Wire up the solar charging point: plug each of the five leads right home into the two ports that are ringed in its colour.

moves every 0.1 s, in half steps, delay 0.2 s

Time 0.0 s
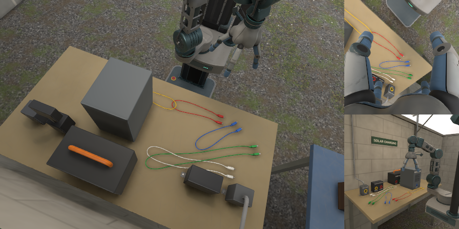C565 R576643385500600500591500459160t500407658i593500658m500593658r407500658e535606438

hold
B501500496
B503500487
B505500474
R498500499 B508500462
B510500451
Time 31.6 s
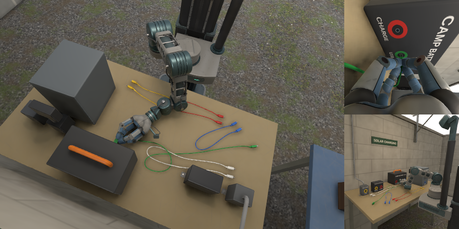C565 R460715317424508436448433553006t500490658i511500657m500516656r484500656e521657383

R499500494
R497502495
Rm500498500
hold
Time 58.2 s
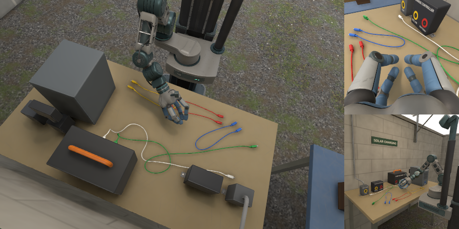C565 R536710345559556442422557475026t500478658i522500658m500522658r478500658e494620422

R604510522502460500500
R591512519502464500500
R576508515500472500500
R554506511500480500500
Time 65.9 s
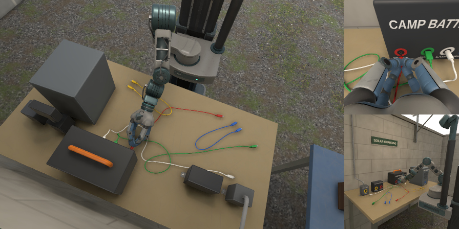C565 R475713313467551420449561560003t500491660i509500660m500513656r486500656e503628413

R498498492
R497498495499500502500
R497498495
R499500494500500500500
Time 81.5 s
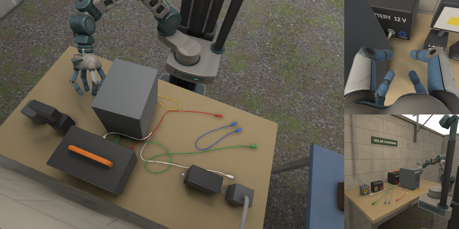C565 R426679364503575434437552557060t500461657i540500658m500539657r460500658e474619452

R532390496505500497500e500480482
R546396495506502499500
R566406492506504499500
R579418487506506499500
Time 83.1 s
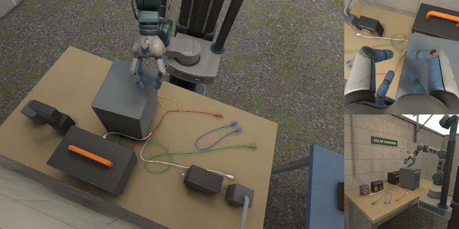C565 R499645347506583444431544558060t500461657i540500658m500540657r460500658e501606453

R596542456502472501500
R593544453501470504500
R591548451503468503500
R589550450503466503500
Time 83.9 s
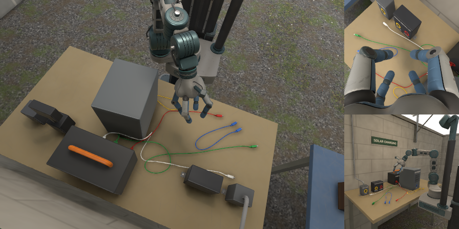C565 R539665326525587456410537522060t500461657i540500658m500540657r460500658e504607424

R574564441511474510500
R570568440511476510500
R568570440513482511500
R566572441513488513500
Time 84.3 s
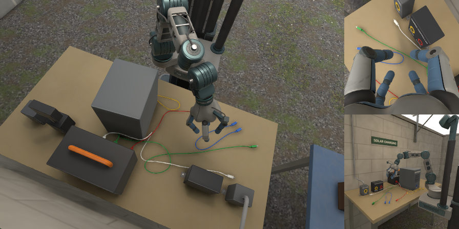C565 R555680314526591469405529506060t500461657i540500658m500540657r460500658e513611401

R565576439516492515500
R563578439518496516500e575562393
R561578440519502520500
R558578443519508520500
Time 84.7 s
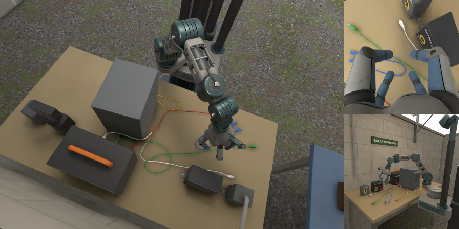C565 R569696301518597483402518502060t500461657i540500658m500540657r460500658e528622377

R552570450517510519500
R540558460514512515500
R528540473511510512500
R520528481506506509500
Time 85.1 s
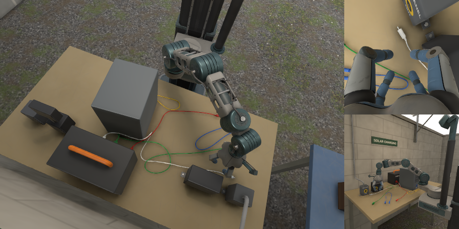C565 R580713290503600498401503511060t500461657i540500658m500540657r460500658e546637358

R510514489
hold
hold
hold
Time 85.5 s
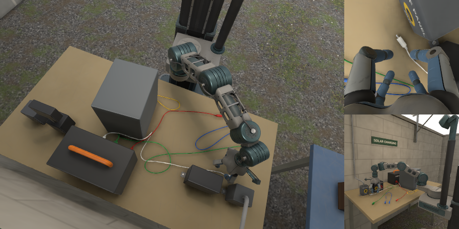C565 R582715288500600500401500513060t500461657i540500658m500540657r460500658e552642353

R498510500500502500500
R494522499
R493532498
R497532497
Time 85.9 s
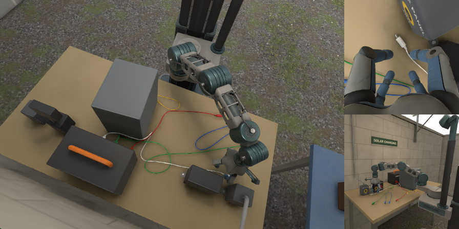C565 R581718288500600500401500514060t500461657i540500658m500540657r460500658e552642353

R500528498
R500522498
R500516498
R499510502i499500500r501500500
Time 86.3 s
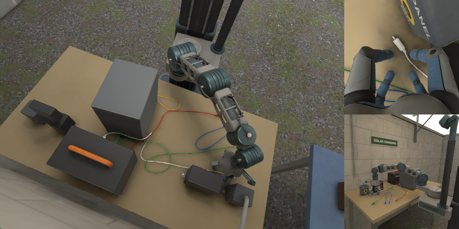C565 R581724288500600500401500514060t500461657i540500658m500540657r460500658e552645352

R500504508t500504499i494500498m500495499r506500498
R499504515i492500498m500493498r507500498
R499502523t500505499i491500498m500492498r507500498
R501502529i493500499m500494499r506500499
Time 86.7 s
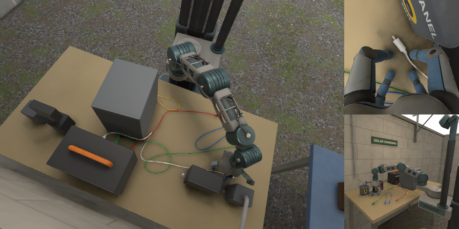C565 R581725289500600500401500514054t500463657i536500657m500536657r465500656e552644353

R502502533t500503499i495500499m500495499e489488521
R502500534t500502500i498500500m500498500r502500500
R500500533t500502500i498500500m500497500r502500500
R501498529t500502501i498500500r503500500
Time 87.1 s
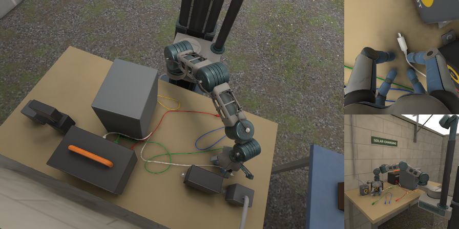C565 R581725296500600500401500514044t500467656i529500656m500530655r470500655e549641358

R499492515t500503500i497500499m500497499
R498482500500498498500i497500499m500497499r503500499
R497474495494496493500t500503499i496500499m500497499r503500499
R493470496488494486500t500501500i499500500m500499500r501500500
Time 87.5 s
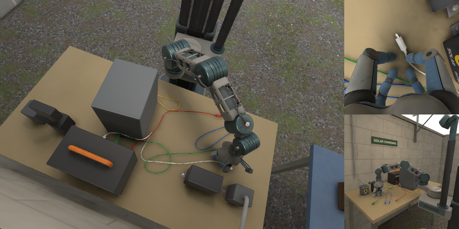C565 R581723299500600499401500513038t500470656i527500655m500527655r473500655e548638360

R493472498480492478500t500501502i501500503m500501503r499500503
R493478498477490475500t500501502i501500503r499500503
R491482498475490473500t500502501i499500502m500500502r500500502
R491486496474488471500t500505500i496500501m500497501r504500501
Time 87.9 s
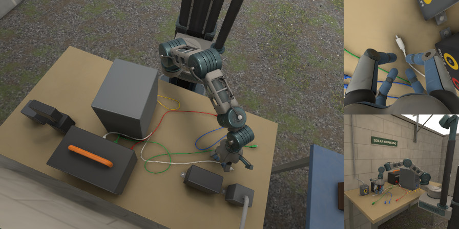C565 R580718298514598487401515506037t500471657i527500657m500527657r473500657e539632367

R491488498474488471500t500505500i496500500m500495500r505500500
R491490496474488471500t500501500i499500500m500499500r501500500
R493494496475488473500t500504499i493500498m500494498r506500498
R491498496475490473500t500501500i499500500m500499500r501500500e456512521
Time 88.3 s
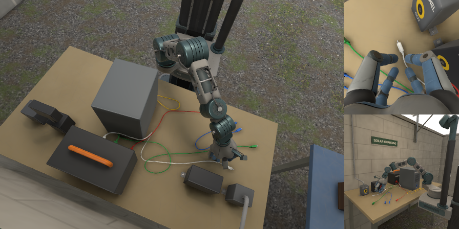C565 R579715296538587469408537491030t500476657i523500658m500524657r477500658e527628375

R491502496474490471500t500504499i495500498m500495498r505500498
R491502496474488471500t500504498i494500497m500493497r507500497
R493504496477488475500t500500501i502500501m500500501r499500501
R493504496478490477500t500498501
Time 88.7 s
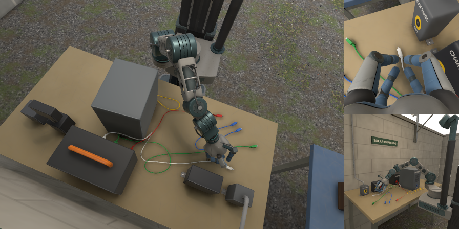C565 R578714295555573459416550478021t500480656i519500656m500520656r481500656e518631378

R493502496483492480500r495500502
R495500497488494484500
hold
hold
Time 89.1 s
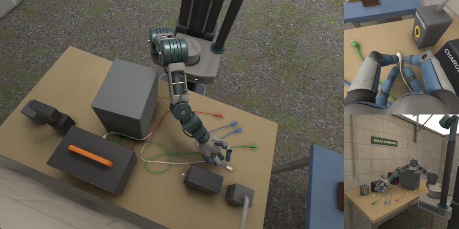C565 R577714294567558454426558466025t500478657i522500658m500521658r478500657e513635377

hold
R498502500500500500500
hold
R502502500500498500500
R509508496498492500500
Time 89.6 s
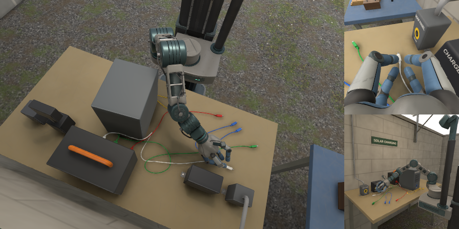C565 R577714294568558454427558465025t500478657i522500658m500522658r478500657e512636377

R516514490498486500500
R523520486500482500500
R529524485500482500500
R528526487
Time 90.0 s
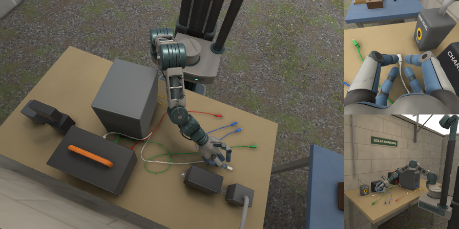C565 R580716293571557458429558459025t500478657i522500658m500522658r478500657e513640372

R522524490
R513520495
R503518497
R500516500
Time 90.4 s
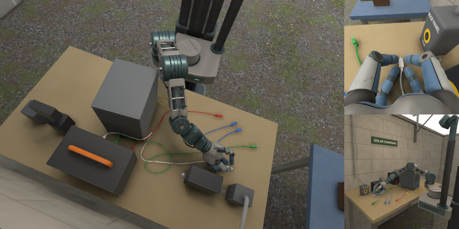C565 R585722291573557463432558455025t500478657i522500658m500522658r478500657e516645367

R498516500
R498516500m500503501
Rt500505500i494500500m500498501r501500502
Rr501500502
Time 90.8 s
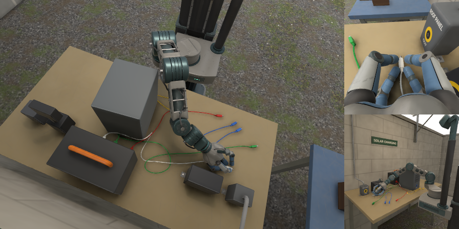C565 R585723290573557462432558455022t500478657i522500658m500518656r482500656e516646366

Rt500505500i494500500m500498502r501500502
Rt500505500i494500500m500504502r495500502
Rt500505500i494500499m500505501
Rt500505500i494500500
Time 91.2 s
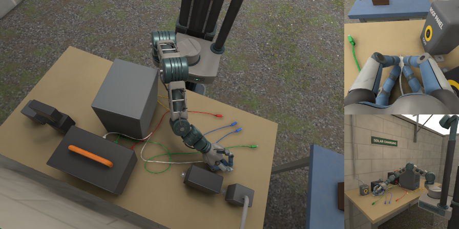C565 R585724291573557462432558455013t500483657i516500658m500515657r485500656e516646366

Rt500505500i494500500
Rt500505500i495500500
Rt500506500i494500500
Rt500507499i492500499
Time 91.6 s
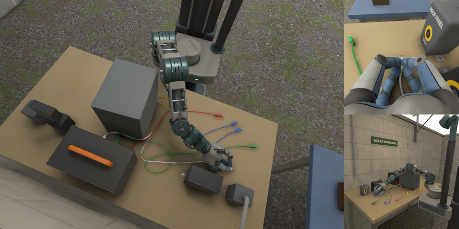C565 R585724290573557462432558455008t500488658i511500658m500515656r485500656e516646366

Rt500508498i491500498
Rt500506498i494500497m500503502r497500502
Rt500508496i489500494m500498500r502500500
Rt500512494i484500491m500493498r507500498
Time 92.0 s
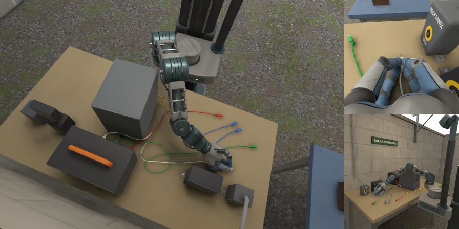C565 R585724290573557463432558455006t500490660i510500660m500515656r485500656e516646366

Rt500513493i481500490m500491496r509500496
Rt500513493i481500490m500491496r509500496
hold
R502504501
R502500501
R502492501
R500486502t500513493
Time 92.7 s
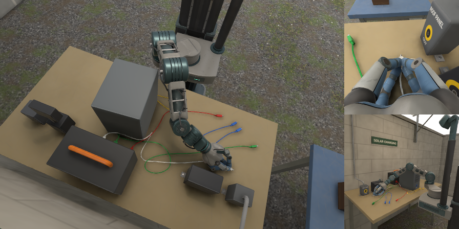C565 R585724290573557463432558455004t500491659i509500660m500514656r486500656e516646366

R500478500
R500472500i481500489
R500466500
R500462500
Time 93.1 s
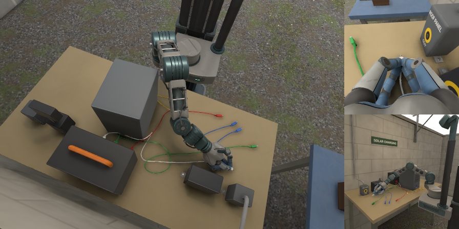C565 R585720291573557463432558455004t500491659i509500660m500514656r486500656e516643367

R500468500
R500484500
Re497506505
hold
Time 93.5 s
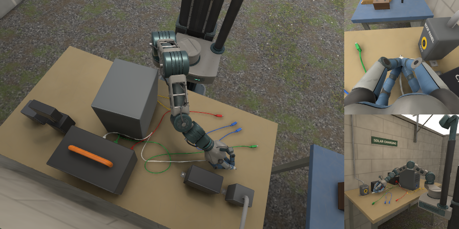C565 R585713291573557463432558455004t500491659i509500660m500514656r486500656e515640369

hold
hold
R479486505500504500500
R456468513502512500500
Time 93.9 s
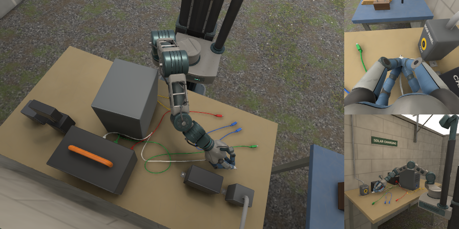C565 R585713291573557463432558455004t500491659i509500660m500514656r486500656e515641369

R434452518502518501500
R425446520505522503500
R418444518505526503500
R415444515505528503500
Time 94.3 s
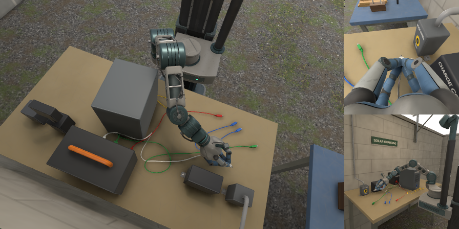C565 R575706293569558456427558463004t500491659i509500660m500514656r486500656e509631380

R416446508505528505500
R417448504505530505500
R414450502506532507500
R414448500506532507500e487474555
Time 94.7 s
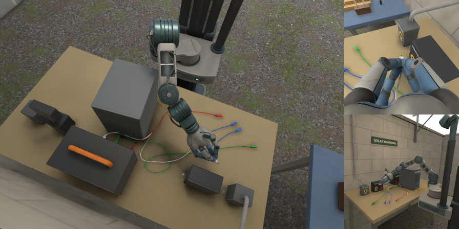C565 R556694296557561445420557481004t500491659i509500660m500514656r486500656e504621394

R412450495506532507500
R412452493506532507500
R412454493505530505500
R412454493505530505500
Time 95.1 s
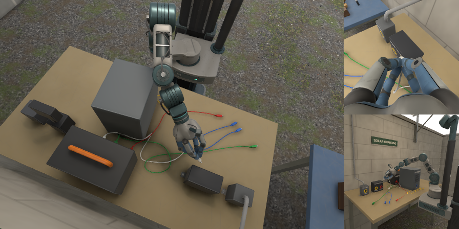C565 R536683295539566436416554503004t500491659i509500660m500514656r486500656e501616404

R410454493505530505500
R412454493505528505500
R412456495505526505500
R410456495505526505500
